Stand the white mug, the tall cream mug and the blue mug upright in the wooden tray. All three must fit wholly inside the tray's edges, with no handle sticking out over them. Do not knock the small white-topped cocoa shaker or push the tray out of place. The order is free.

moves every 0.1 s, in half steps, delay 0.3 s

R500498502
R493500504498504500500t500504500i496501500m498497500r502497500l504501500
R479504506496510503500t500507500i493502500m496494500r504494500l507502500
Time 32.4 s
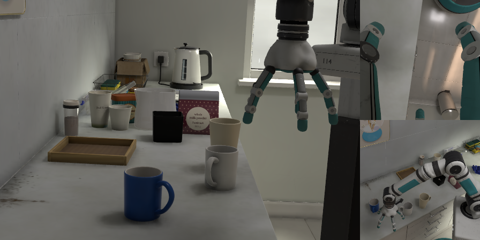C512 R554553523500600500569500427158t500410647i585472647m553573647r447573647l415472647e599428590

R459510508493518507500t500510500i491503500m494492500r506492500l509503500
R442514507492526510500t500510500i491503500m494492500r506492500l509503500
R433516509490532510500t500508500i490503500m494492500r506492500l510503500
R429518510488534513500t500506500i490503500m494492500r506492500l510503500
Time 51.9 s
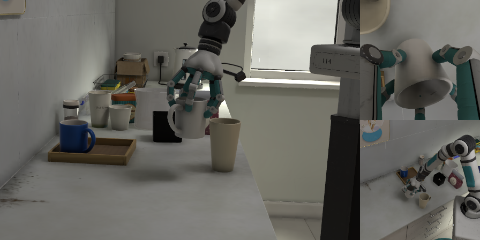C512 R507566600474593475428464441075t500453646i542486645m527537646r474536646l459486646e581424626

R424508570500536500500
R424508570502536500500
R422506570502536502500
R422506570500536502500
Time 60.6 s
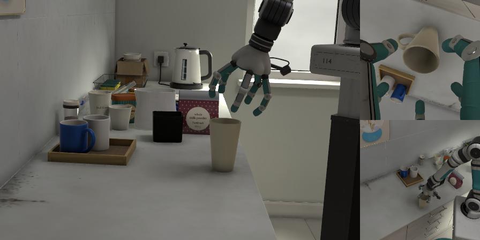C512 R539561615467593516436490423112t500435647i561480647m538552647r462552647l439480647e604414625

R480562510498500500500
R491560508
R498550502
R502540502
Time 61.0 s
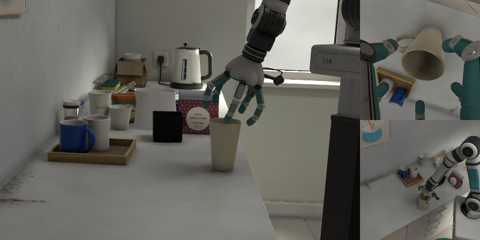C512 R535570617467593516436490424112t500435647i561480647m538552647r462552647l439480647e595417622

R502530502
R500516500
hold
hold
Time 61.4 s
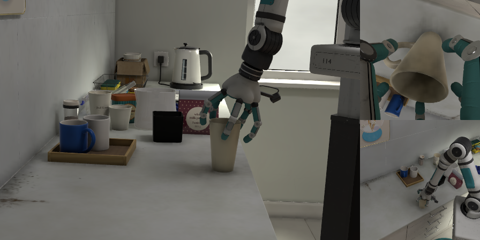C512 R534581618467593515436490424112t500435647i561480647m538552647r462552647l439480647e583424618

Rt500502500i499500500m499499500r501499500l501500500
Rt500505500i495502500m497496500r503496500l505501500
Rt500508500i492503500m495494500r505494500l508503500
Rt500510500i490503500m494492500r506492500l510503500
Rt500510500i489503500m493491500r506491500l511504500
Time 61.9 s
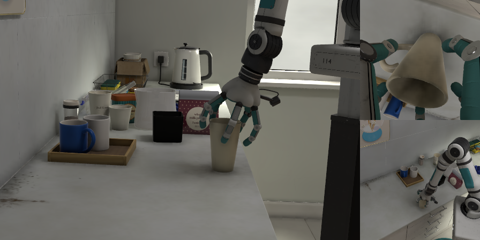C512 R534582618467593515436490424111t500436647i561480647m538551647r463551647l439480647e580426617

Rt500510500i489503500m493490500r507490500l511504500
Rt500511500i489504500m493490500r507490500l511504500
Rt500511500i490504500m494491500r506491500l507502500
R502500502t500504499i493503498m496495498r505493498l508503498
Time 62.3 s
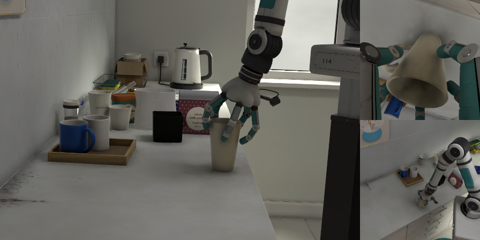C512 R534582618467593515436490424088t500448647i549484647m531542647r469542647l451484647e580426618

Rt500512496i479507493m488483493r514481493l522507493
Rt500522491i466511486m480472486r522470485l535512485
Rt500525490i463512483m479470484r523468483l537513483
Ri464512484r522469484l536512484
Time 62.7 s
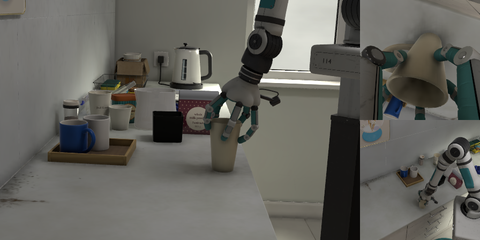C512 R534582618467593515436490424076t500455647i545485647m527537647r472539647l454485647e581426618

R500498502500500500500
Rr521469485
hold
R500498502
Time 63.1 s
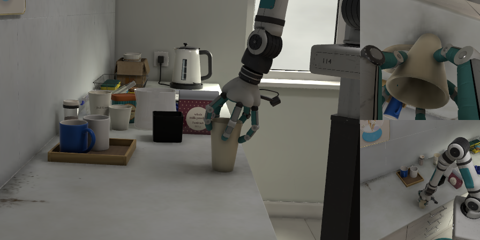C512 R534583618467593515436490424073t500456646i544486646m526536646r474538646l456486646e580426618

R500496502
R496480503
R491462504
R469454510
R446454517
R423462521500502500500
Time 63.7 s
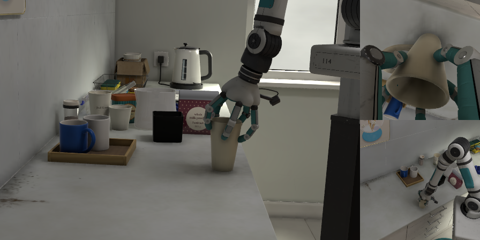C512 R534581618467593515436490424073t500456646i544486646m526536646r474538646l456486646e582425618

R407472524
R399480526500502498500
R399484526i464512484r520469485l535512485
R399488526502502500500
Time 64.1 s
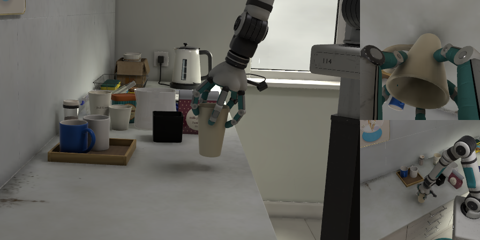C512 R523572621467593515436490424073t500456646i544486646m526536646r474538646l456486646e585422623

R399490526
R399490526500502500500
R399490526
R399490526
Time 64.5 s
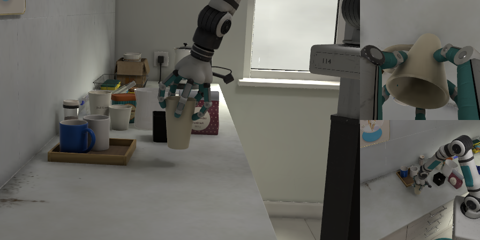C512 R501570626469594516434491425073t500456646i544486646m526536646r474538646l456486646e577427626

R399490526500502502500
R401490526
R407490524500502500500
R427490521
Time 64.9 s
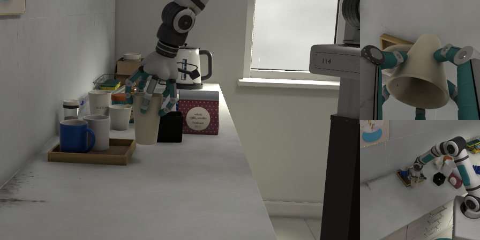C512 R478569632470594516434491426073t500456646i544486646m526536646r474538646l456486646e566435629

R447492512
R474492505
R494494503r519468485
hold
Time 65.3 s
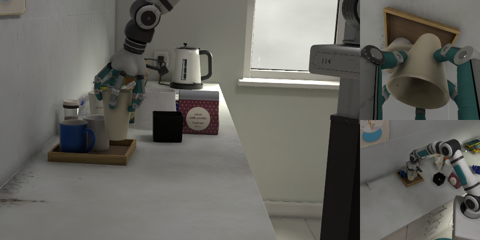C512 R458568637471594516432492427073t500456646i544486646m526536646r474538646l456486646e557446631

hold
hold
hold
R504494497
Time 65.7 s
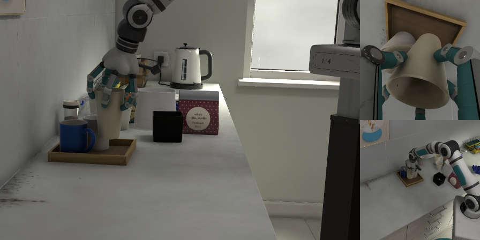C512 R454567638470594516432491427073t500456646i544486646m526536646r474537646l456486646e555448632

hold
hold
R504494499
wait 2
R504512501500502500500
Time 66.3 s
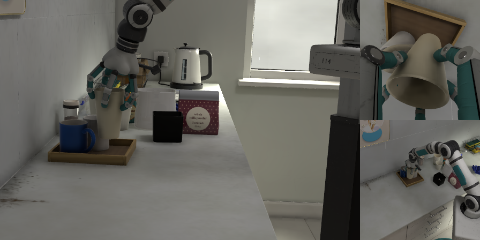C512 R454567637470594516432491427073t500456646i544486646m526536646r474537646l456486646e556448631

R504530501
R504546501500502500500
R502548502
R502540502
R504524501m481470485
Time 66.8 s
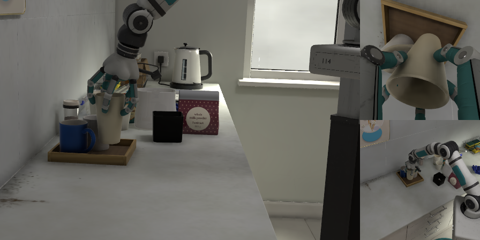C512 R455572638471594516432491428073t500456646i544486646m526536646r474537646l456486646e554450631

R504512499
R504506499
hold
hold
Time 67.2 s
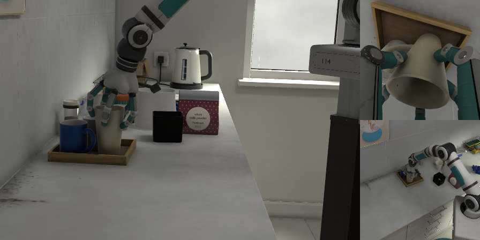C512 R454581638471594516431491428073t500456646i544486646m526536646r474537646l456486646e551455631

R502500500t500518494i472509489m485477490r515475490l527509491
Rt500506498i490503498m495492498r505491498l510503498
Rt500499500i500500501m500500501r500500501l500500501
Ri501500500m500501500r500501500l500501500
Rm500501500l500501500
Rt500500499m501500500r500500499
Rt500498500i502500500m502502500r499502500l498499500
Rt500497500i503499500m503503500r498503500l497499499
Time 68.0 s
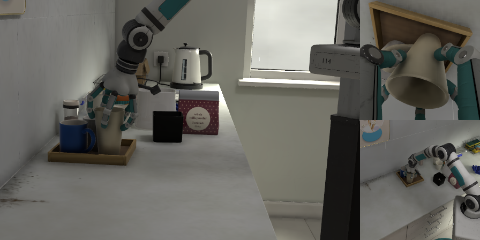C512 R454581638470594516431491428078t500453646i546485647m527537646r472539647l454485647e551456631

Ri504499500m502502500r498502500
Rt500498500i501500500m501502500l499500500
R504494501t500498500i501500500m501502500r499501500
R504478501t500494501i504499500m503505500r497503500l496499501
R508458500t500491500i507498500m505507500r495506500l493498500
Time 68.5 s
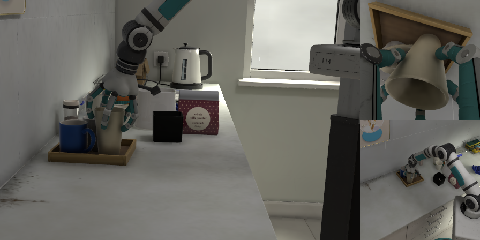C512 R454582638471594516431491428083t500451646i549484646m529540646r471541646l451484646e551456631

R524440499t500492500i507498500m505507500r495506500l493497500
R543430500t500499500i501500500m501501500r499501500l499500500
R561428498t500499500i501499500m501501500r499501500l498499500
R571434498t500496500i504498500m503503500r497504500l496499500
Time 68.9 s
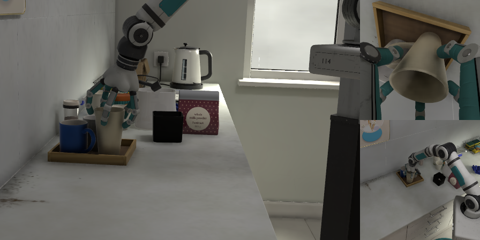C512 R455578638470594516431491428093t500445646i552483646m532544646r468544646l448483647e552453631

R579440499t500494500i506498500m504505500r496505500l494498500
R584446500
R584452500
R579458499
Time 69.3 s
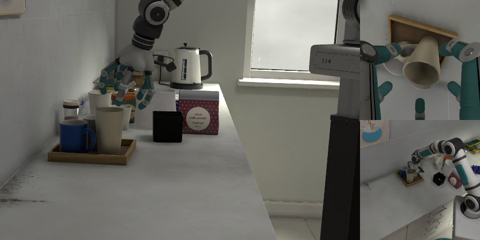C512 R467563638470594516431490428101t500441646i556482646m535547647r466547646l444482646e563438631

R563468498
R545478499
R522490500
R508496500
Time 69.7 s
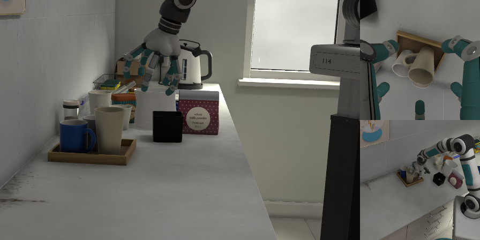C512 R484553637470594516431490428111t500437646i560480646m538551647r463551646l440481647e578425632

hold
hold
hold
hold
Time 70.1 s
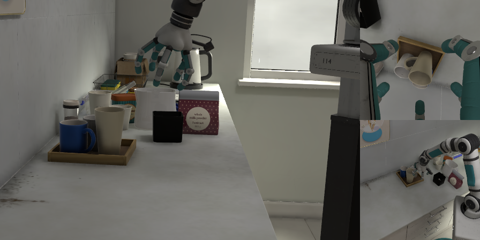C512 R490550637470594516431491428111t500437646i560480646m538551647r463551646l440481647e583422632

hold
hold
hold
hold
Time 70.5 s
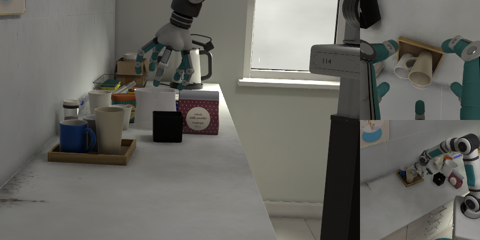C512 R490550637470594516431491428111t500437646i560480646m538551647r463551646l440481647e583422632

hold
hold
hold
hold
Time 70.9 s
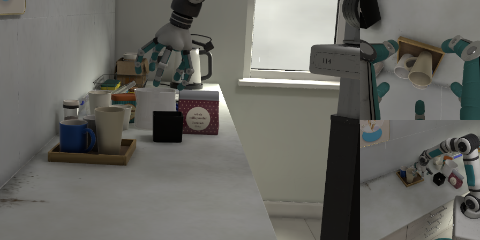C512 R490550637470594516431491428111t500437646i560480646m538551647r463551646l440481647e583422632

done
